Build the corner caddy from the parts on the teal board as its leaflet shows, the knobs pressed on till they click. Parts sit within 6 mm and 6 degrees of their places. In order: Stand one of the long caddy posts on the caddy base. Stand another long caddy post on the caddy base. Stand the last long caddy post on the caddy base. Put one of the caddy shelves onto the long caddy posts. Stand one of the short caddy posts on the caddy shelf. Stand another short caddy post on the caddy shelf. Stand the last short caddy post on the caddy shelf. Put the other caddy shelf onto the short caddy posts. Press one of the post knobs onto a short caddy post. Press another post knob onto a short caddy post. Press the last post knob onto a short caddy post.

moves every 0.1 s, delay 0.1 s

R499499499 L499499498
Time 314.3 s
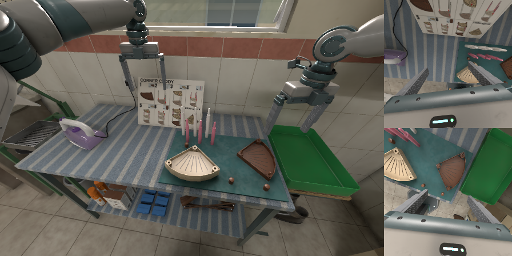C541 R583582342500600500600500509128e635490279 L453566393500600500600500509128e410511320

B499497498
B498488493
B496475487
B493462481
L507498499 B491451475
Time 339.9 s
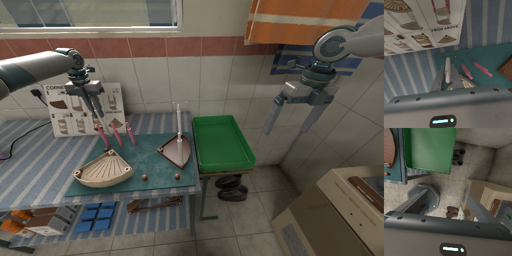C541 R583582342500600500600500509128e635490279 L385601394500600500600500509017e375534309

L575491501e528491517
L574492494e524492514
L573494486e520491510
L572495480e517491508
L571495474e515490506
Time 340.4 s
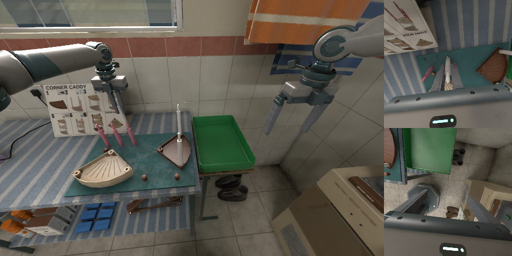C541 R583582342500600500600500509128e635490279 L414597394499600500600501509017e384529314

L569495469e514489505
L566496464e514490505
L564498461e515490505
L561500459
L555503460
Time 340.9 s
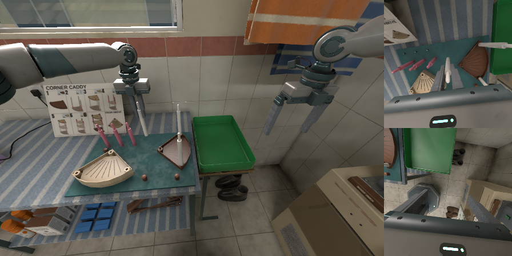C541 R583582342500600500600500509128e635490279 L442596383499600500600501509017e389524316

L542509467
L527513477
L513512487
hold
hold
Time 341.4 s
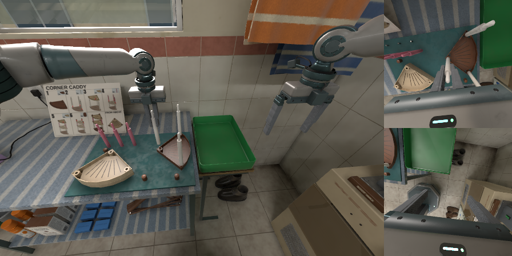C541 R583582342500600500600500509128e635490279 L458600372499600500600501509017e393523318

hold
hold
L499504498
L499510497
L498514497
L498515498
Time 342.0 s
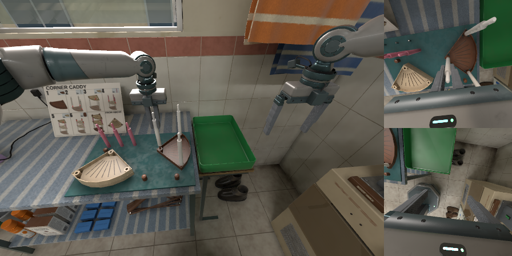C541 R583582342500600500600500509128e635490279 L459602371500600500600500509017e393524318

L499516498e501507503
L500517498
L500513499
hold
hold
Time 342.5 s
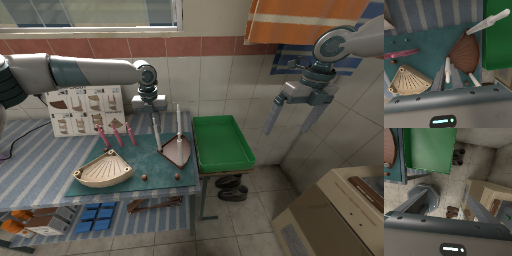C541 R583582342500600500600500509128e635490279 L458608371499600500600501509017e393527319

hold
hold
L499503499500500499525
hold
hold
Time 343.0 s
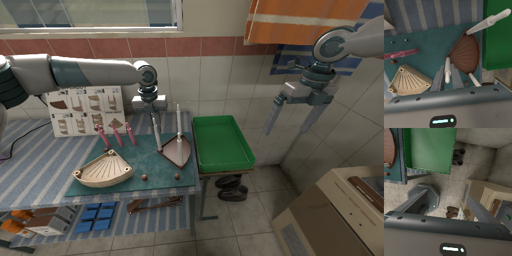C541 R583582342500600500600500509128e635490279 L458608371499600500600501509034e393527319

hold
L499501498
L499494498
L499487497500501500500
L499482488500502500500
L498481477500505500500
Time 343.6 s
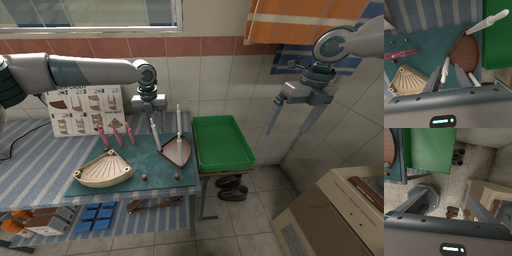C541 R583582342500600500600500509128e635490279 L458607370500600500600501509042e392527318

L488490464500508500500
L475500457500512499497e464498477
L458509459500516499500
L445514465500518499496
L437516474499521500500
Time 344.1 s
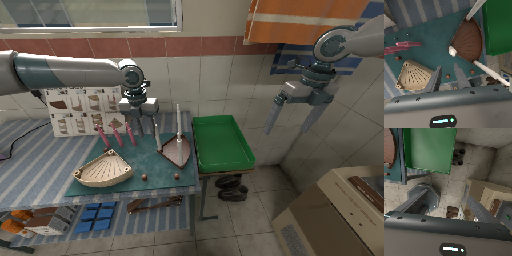C541 R583582342500600500600500509128e635490279 L450605357500600501600500494037e382524311

L433516481499522500500e451520464
L432516486499523501500e455518463
L431516490500523501495e458519462
L431516492500523501500e462519462
L431517494500522500500e466519463
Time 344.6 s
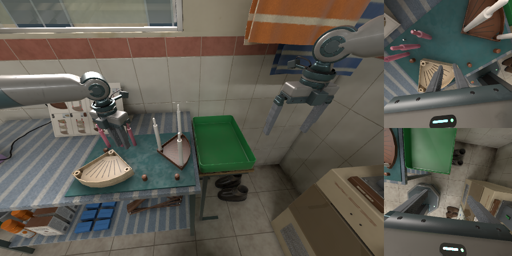C541 R583582342500600500600500509128e635490279 L424612350500600500593500464032e362531296

L431518496500521500500e470518464
L431519497500519500500
L433522498500516501500
L439523499500513501497
L453525499500508501497
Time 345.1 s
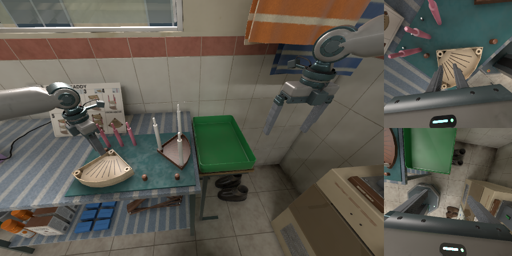C541 R583582342500600500600500509128e635490279 L397619349501600500580499440032e349539281

L469524499
L485517499
L494509499
hold
hold
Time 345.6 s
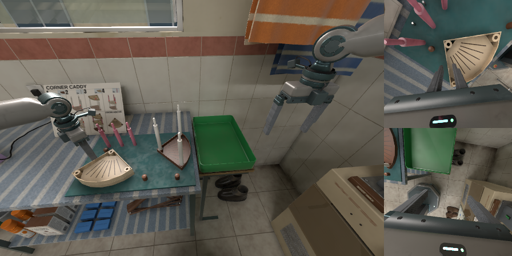C541 R583582342500600500600500509128e635490279 L386627349500600500577500436029e346544276

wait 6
L501499500
hold
hold
L501499499
hold
hold
L500504499
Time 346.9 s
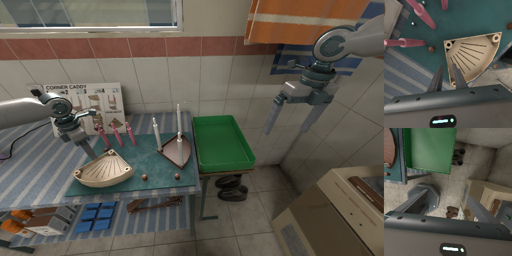C541 R583582342500600500600500509128e635490279 L387627349500600500577500436029e346544276

L500509499
L500515499e501503503
L500518499
L500519499
L500517499
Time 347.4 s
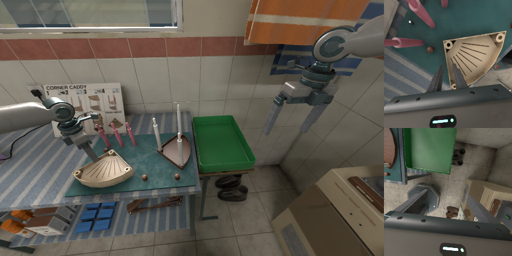C541 R583582342500600500600500509128e635490279 L387632349500600500577500436029e346546277

L500511499
hold
hold
L501499499501500500471
hold
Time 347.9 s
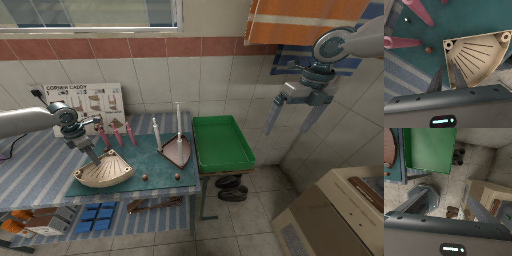C541 R583582342500600500600500509128e635490279 L387636349500600500577500436027e346547277

hold
L500499499500500500500
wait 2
L501489499
L504477499
L514460500
L525448500e508477509
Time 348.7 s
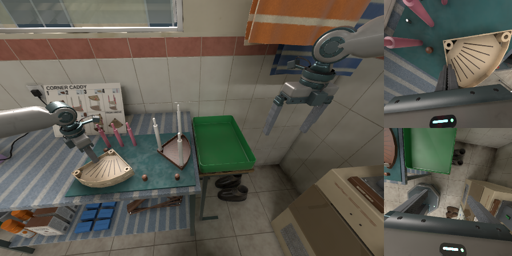C541 R583582342500600500600500509128e635490279 L387634349500600500577500436002e346547277

L537442500e512472514
L545441500499499500500e516470519
L549443497499495500500e519471522
L550445495499489500500e520470521
L551446490500479500500e520469519
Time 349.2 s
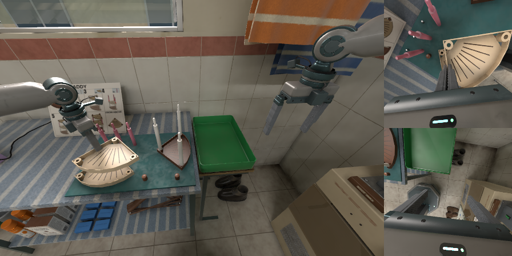C541 R583582342500600500600500509128e635490279 L400612350500600501578501437002e350536281

L552447487500470499500e521467517
L554449484500461499500e524464517
L555451484499456499500e528462518
L559454486499453499500e534460521
L562457490499452499500e539460523
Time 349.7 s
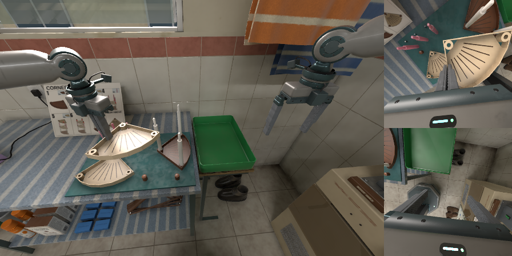C541 R583582342500600500600500509128e635490279 L421592346499600501597501474002e359522288

L565463496500452500500e546460526
L567469504500452500500e552462529
L568477513500454500500e558467532
L568486522500457499500e562474533
L565498529501461499500e563484534
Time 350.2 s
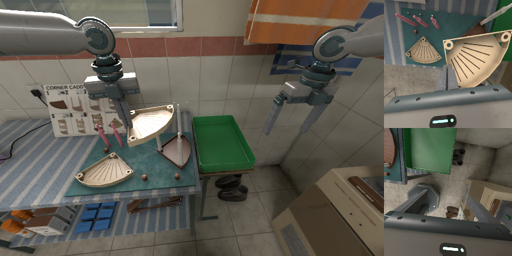C541 R583582342500600500600500509128e635490279 L447578345498600500592502539002e377506298

L559508532501467499500e559493533
L544516527501475499500
L529520519501484499500
L513516510501491499500
hold
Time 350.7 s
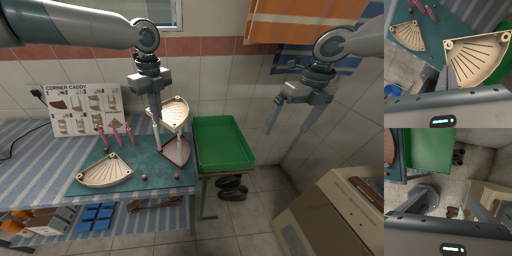C541 R583582342500600500600500509128e634490279 L468580356498600499566502575002e398502310

L500503500
hold
hold
hold
L499499499501500500500
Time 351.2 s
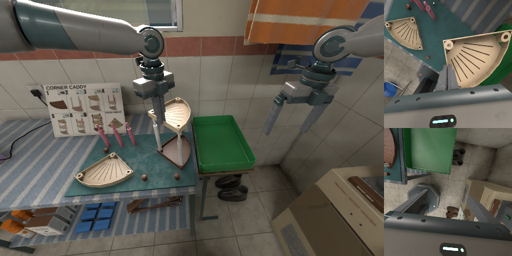C541 R583582342500600500600500509128e635490279 L470583358499600499564501577002e400503312

hold
L499501498501500499500
L499503498502500499500
L499507498
L498510498
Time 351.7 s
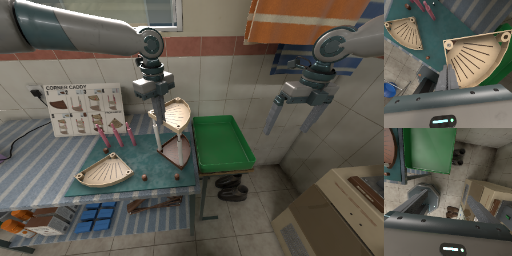C541 R583582342500600500600500509128e635490279 L470584357500600500564500577002e399504312

L498513498
L499516498
L499519499
L499521499
L499521499
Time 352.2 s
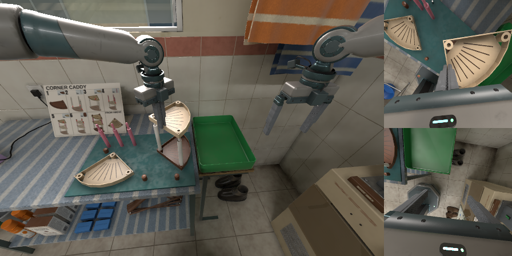C541 R583582342500600500600500509128e635490279 L470589357500600501564500577002e399506313

L499519499e502508505
L499513499
hold
hold
hold
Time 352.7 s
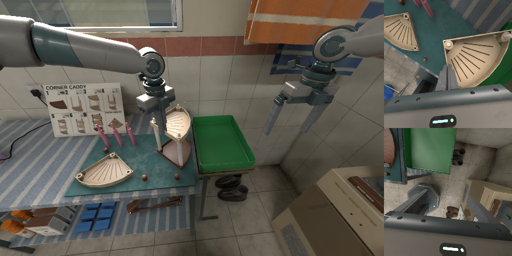C541 R583582342500600500600500509128e635490279 L470596357500600501564499577002e399509314

hold
L499502499500500500528
hold
hold
hold
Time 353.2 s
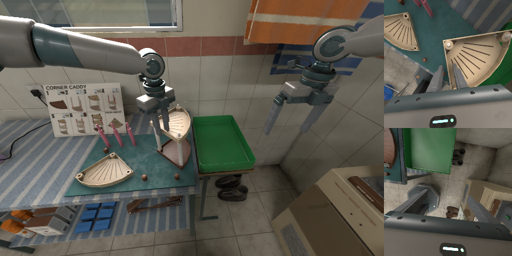C541 R583582342500600500600500509128e635490279 L470597357500600501564499577030e399509314

L499497499
L499488499
L498477500500501500500
L490463503500505500500
L479456508500510500503
